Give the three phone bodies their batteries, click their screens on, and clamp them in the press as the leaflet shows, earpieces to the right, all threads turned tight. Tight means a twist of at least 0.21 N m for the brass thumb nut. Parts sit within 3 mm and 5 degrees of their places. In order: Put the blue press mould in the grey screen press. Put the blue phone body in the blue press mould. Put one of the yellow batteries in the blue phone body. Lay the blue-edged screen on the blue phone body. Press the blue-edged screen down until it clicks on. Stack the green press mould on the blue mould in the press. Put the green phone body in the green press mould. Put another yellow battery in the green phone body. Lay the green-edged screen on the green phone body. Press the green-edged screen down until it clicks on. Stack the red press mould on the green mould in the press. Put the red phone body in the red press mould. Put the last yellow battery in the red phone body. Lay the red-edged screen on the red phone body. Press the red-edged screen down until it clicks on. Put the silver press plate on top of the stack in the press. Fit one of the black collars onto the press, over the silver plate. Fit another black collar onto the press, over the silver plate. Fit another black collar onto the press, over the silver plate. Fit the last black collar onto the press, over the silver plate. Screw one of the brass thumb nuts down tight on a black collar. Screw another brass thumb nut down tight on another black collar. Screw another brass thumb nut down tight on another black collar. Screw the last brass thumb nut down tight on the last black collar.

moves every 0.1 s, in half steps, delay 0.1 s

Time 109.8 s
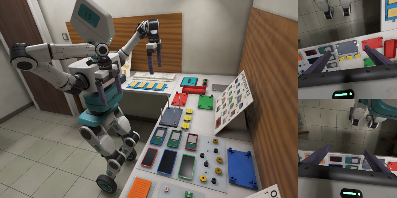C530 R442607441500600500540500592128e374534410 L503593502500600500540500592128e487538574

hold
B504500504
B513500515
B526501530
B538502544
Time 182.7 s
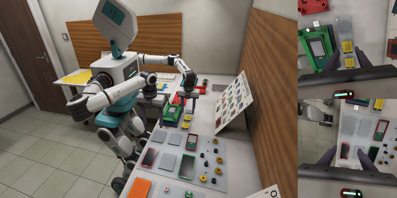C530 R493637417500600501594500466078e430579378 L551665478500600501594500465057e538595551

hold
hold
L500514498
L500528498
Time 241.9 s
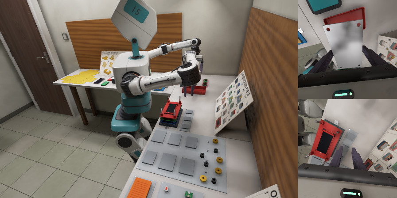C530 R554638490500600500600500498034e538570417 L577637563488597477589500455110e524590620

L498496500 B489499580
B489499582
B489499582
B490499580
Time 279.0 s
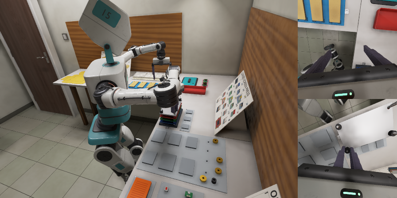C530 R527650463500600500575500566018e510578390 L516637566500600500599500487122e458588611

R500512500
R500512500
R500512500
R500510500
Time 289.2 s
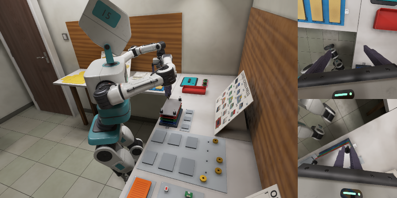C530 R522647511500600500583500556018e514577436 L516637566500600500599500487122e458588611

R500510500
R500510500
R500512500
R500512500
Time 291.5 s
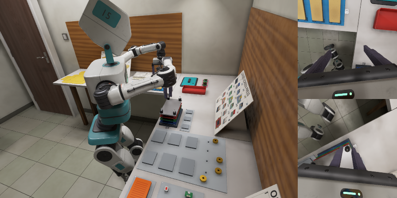C530 R522649511500600500583500556032e515579436 L516637566500600500599500487122e458588611

R531490448500494500500e506486452
R544508429500492500500e508498434
R552516414498492500500
R555520411498494501500
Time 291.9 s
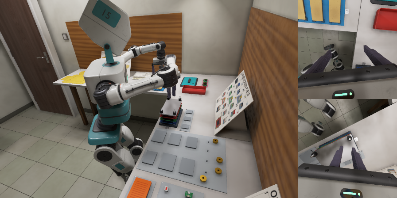C530 R527645503500600500581500559032e516576426 L516637566500600500599500487122e458588611

R557520411500492502500
R557522409500492500500
R556520409500492500500
R556520409498492500510
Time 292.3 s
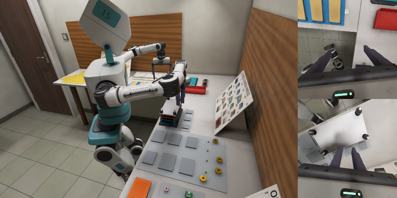C530 R540649483500600500577500563032e516580410 L516637566500600500599500487122e458588611

R557520409498492500500
R557520409500492500500
R557520409500494500500
R556520409498494500500
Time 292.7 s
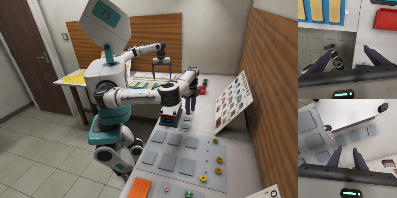C530 R552654463500600500573500568042e514583397 L516637566500600500599500487122e458588611

R556518409498492500500
R557520409498492500500
R557520409500492498500
R555520411500492498500
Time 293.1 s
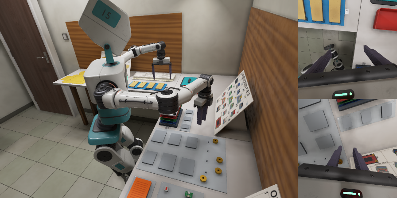C530 R566659441499600500569501573042e511587390 L516637566500600500599500487122e458588611

R551522420498492500500
R543528432498494500500
R529536456
R514540477499498498500
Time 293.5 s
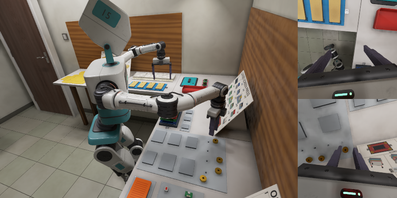C530 R576663425499600500565500576042e511590389 L516637566500600500599500487122e458588611

R506526493
hold
hold
hold
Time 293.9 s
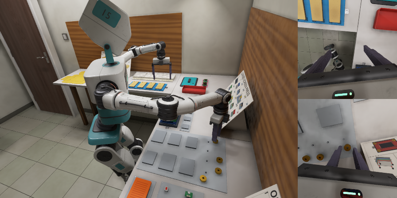C530 R579670420500600500564500577042e511593389 L516637566500600500599500487122e458588611

R500502500500492500500
R500506500500486500500
R500516500500486500500
R500526500500490500500
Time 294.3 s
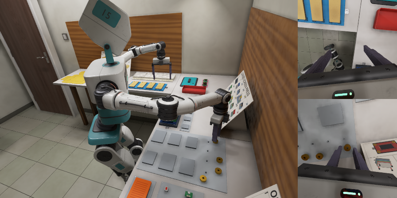C530 R579670420500600500560500580042e511593389 L516637566500600500599500487122e458588611

R498534500500494500500
R500534500
R500520500
R500508500
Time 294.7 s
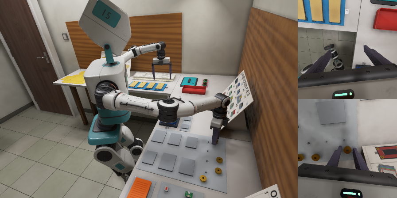C530 R579677420500600500556500583042e511596390 L516637566500600500599500487122e458588611

hold
hold
R500498500500500500473
hold
hold
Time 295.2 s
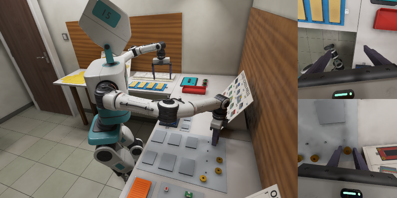C530 R579678420500600500556500583042e511597390 L516637566500600500599500487122e458588611

hold
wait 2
R500496500
R499474504e500482498
R496452509500496500500e501472496
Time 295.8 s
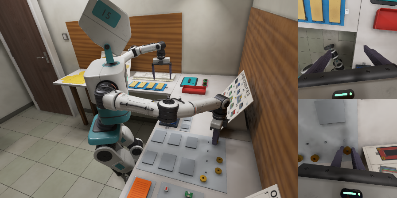C530 R579677420500600500556500583029e511597390 L516637566500600500599500487122e458588611

R487450530500486500500e502470499
R477458552502478500500
R468464572500470502500
R462466585500464502500
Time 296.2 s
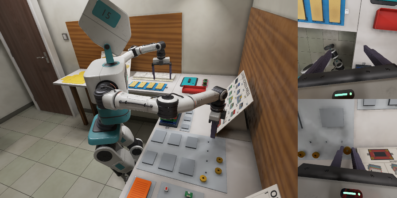C530 R576668426501600500548500588029e511591389 L516637566500600500599500487122e458588611

R461466591500460500500
R461466591502460500500
R459466591501462502500
R459468591500462502500
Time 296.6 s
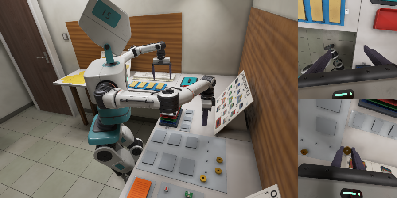C530 R568660446501600500521500598029e513587394 L516637566500600500599500487122e458588611

R461466589500462500500
R461466591500462500500
R461468589500462500500
R461468589502462500500
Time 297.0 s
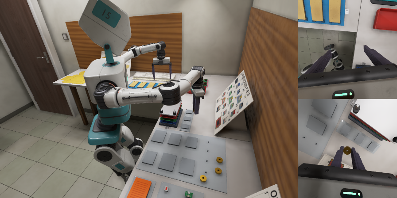C530 R559653465500600500492500600029e515584404 L516637566500600500599500487122e458588611

R461466591502462500500
R459466591500462500500
R461468591500462500500
R462468587500462500500
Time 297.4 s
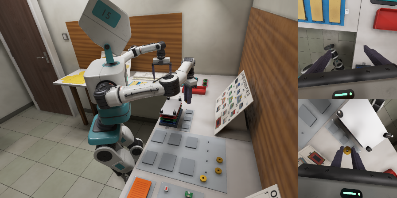C530 R551646483500600500467500594029e517580418 L516637566500600500599500487122e458588611

R467476574502468500500
R475486558502476500500
R486508534500486500500
R494526515500494500500
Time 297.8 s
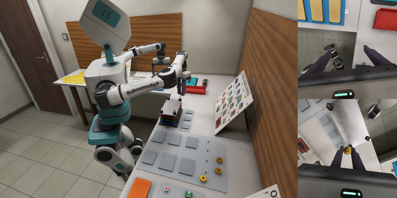C530 R543640502500600500442500581029e515578432 L516637566500600500599500487122e458588611

R499522504
hold
R500500500
hold
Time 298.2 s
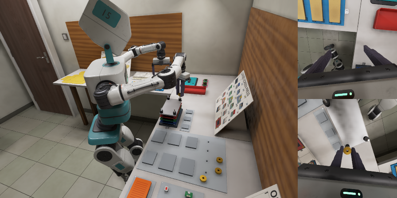C530 R542644504500600500440500580029e515580434 L516637566500600500599500487122e458588611

hold
R502504500500498500500
R502508500
R500512500
R500512500
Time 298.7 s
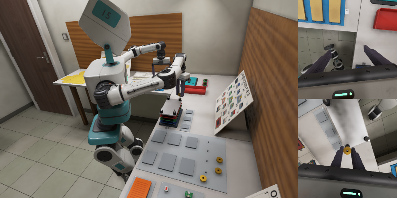C530 R542645504500600500439500579029e515581434 L516637566500600500599500487122e458588611

R500512500
R502512500
R502512500
R502510500
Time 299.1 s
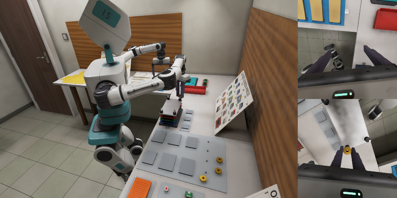C530 R542648504500600500439500579029e516582434 L516637566500600500599500487122e458588611

R502508500
hold
hold
R502504500500546498500e499492496
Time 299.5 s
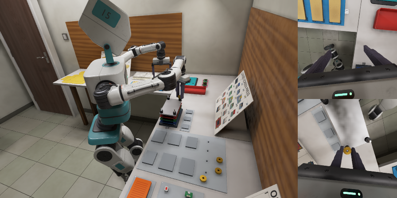C530 R542649504499600500439500579029e516583434 L516637566500600500599500487122e458588611

R502504500500590498500
R502504500500606500500
R502504500500608500500
R502504500500610500500
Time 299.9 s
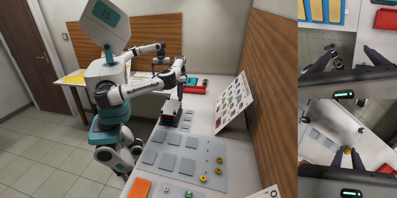C530 R542649504500600500497500600029e515581434 L516637566500600500599500487122e458588611

R502504500500610500500
R502504499500608500500
R502504499500608500500
R500504498500610500500
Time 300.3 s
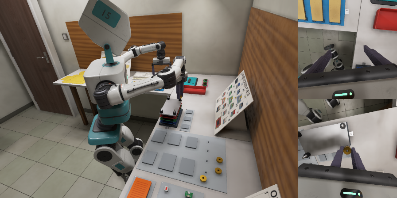C530 R542649504500600500563500578029e515580434 L516637566500600500599500487122e458588611

R500504498500610500500e498486500
R500504498500608500500
R500504498498600500510
R500504498498564500504
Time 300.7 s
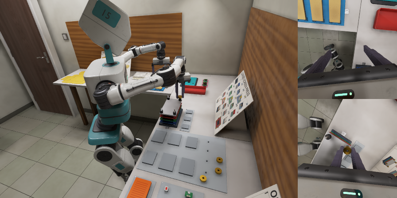C530 R542649504500600500600500499029e515578434 L516637566500600500599500487122e458588611

R500504498500524500500
hold
R501502502
R508500516
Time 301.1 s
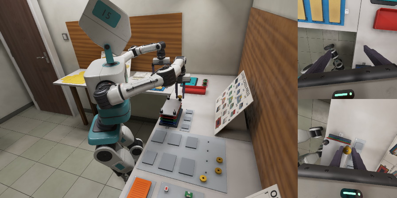C530 R543650504500600500598500480033e515577434 L516637566500600500599500487122e458588611

R514500528
R505500522
R494500507
R484500488
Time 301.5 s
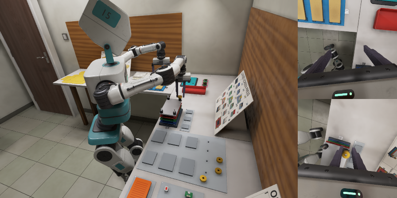C530 R544650508500600500598500480033e514578439 L516637566500600500599500487122e458588611

R482500471
R485500461
R486500464
R496500476
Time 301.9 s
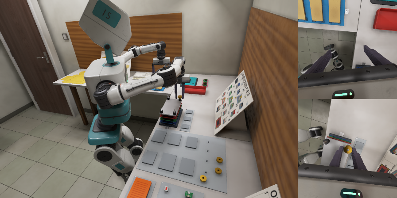C530 R541650502501600500598499480033e515577432 L516637566500600500599500487122e458588611

R508500492
R516500512
R516500529
R517500539
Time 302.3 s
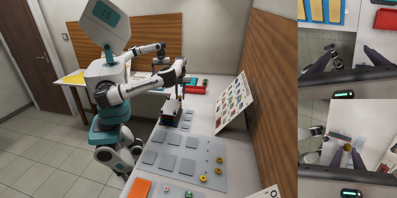C530 R542650502499600500598501480033e515577431 L516637566500600500599500487122e458588611

R513500538
R506500524
R494500509
R484500488
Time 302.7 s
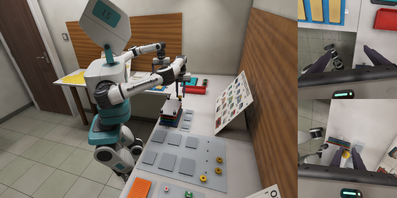C530 R544650508499600500598501480033e514579439 L516637566500600500599500487122e458588611

R482500471
R485500461
R487500462
R494500474
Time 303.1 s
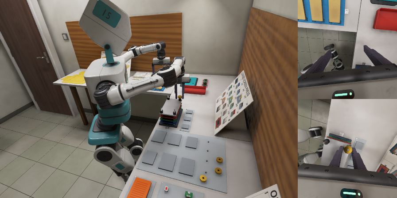C530 R541650502501600500598499480033e515577432 L516637566500600500599500487122e458588611

R508500492
R518500513
R518500529
R517500539
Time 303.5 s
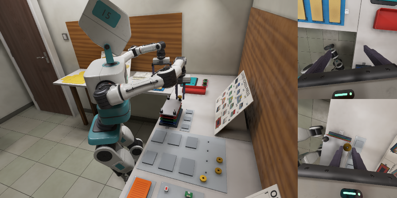C530 R542650501499600500598501480033e515577431 L516637566500600500599500487122e458588611

R513500538
R506500524
R494500509
R484500488
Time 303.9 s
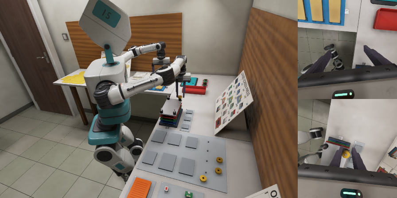C530 R544650508499600500598501480033e514579439 L516637566500600500599500487122e458588611

R482500471
R485500461
R487500462
R496500476
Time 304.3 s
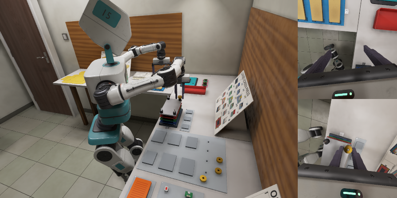C530 R541650502501600500598499480033e515577432 L516637566500600500599500487122e458588611

R508500494
R518500513
R516502529
R515500539
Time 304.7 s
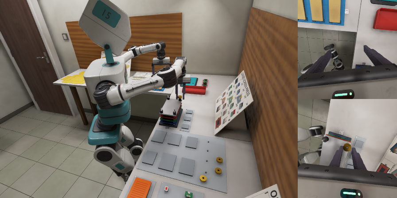C530 R542650501500600500598501480033e515578431 L516637566500600500599500487122e458588611

R513500538
R504500524
R494500509
R484500488
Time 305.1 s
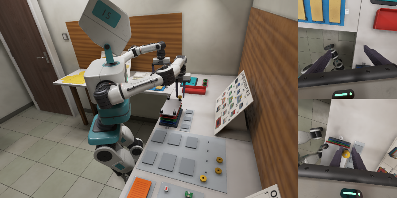C530 R543650508499600500598501480033e514579439 L516637566500600500599500487122e458588611

R484498471
R485498461
R487500462
R494500474
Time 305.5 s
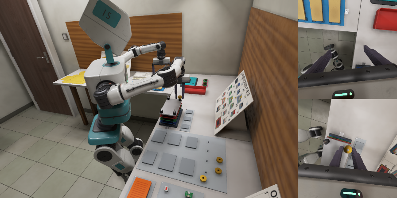C530 R541650502501600500598499480033e515578432 L516637566500600500599500487122e458588611

R508500492
R518500513
R516502529
R515500539
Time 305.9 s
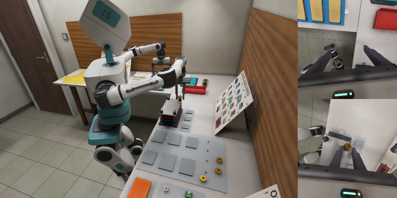C530 R542650502499600500598501480033e515578431 L516637566500600500599500487122e458588611

R513500538
R506500526
R494500509
R484500488
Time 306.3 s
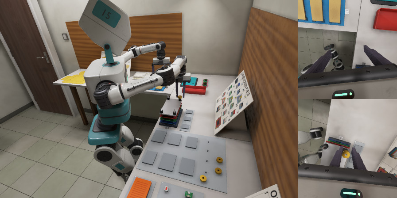C530 R544650508499600500598501480033e514579439 L516637566500600500599500487122e458588611

R484498471
R485500461
R487500462
R494500474
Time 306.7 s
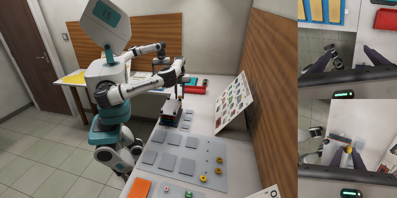C530 R541650502501600500598499480033e515578432 L516637566500600500599500487122e458588611

R508500492
R518500513
R516500529
R515500539
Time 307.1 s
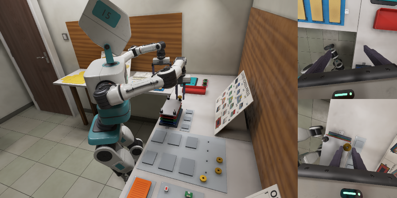C530 R542650501500600500598500480033e515578431 L516637566500600500599500487122e458588611

R515500539
R506500526
R494500509
R484500488
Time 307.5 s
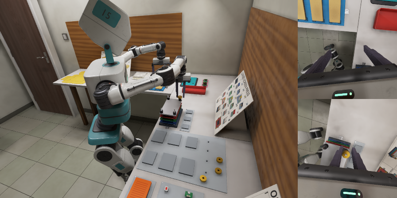C530 R543650508499600500598501480033e514579439 L516637566500600500599500487122e458588611

R484498473e505482464
R487498478e502484474
Re500496490
R492500498
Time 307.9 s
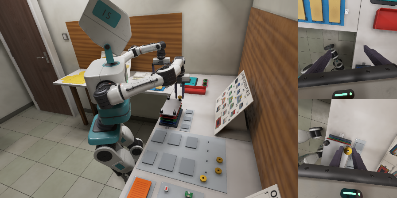C530 R542650504501600500598499480033e515577434 L516637566500600500599500487122e458588611

hold
R492500498
R490500483
R489500470
R496500476
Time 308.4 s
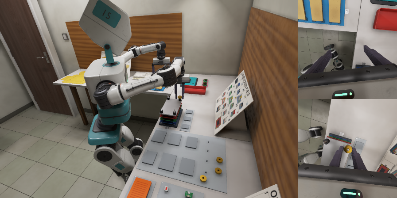C530 R541650502501600500598499480033e515577432 L516637566500600500599500487122e458588611

R506500491
R516500512
R516502529
R515500539
